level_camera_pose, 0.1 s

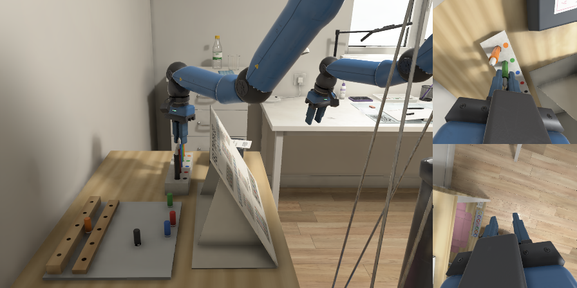R 378 407 1353, -10 95 30, 90 -5 43, 34. L -119 424 1164, 0 100 0, 81 0 -58, 15. Base. Camera 1345, 0 35 94, 100 -1 0
R594602588490595530590495543034 L470606541500600500581500442015 B500500500

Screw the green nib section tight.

L470606541500600500544500410007
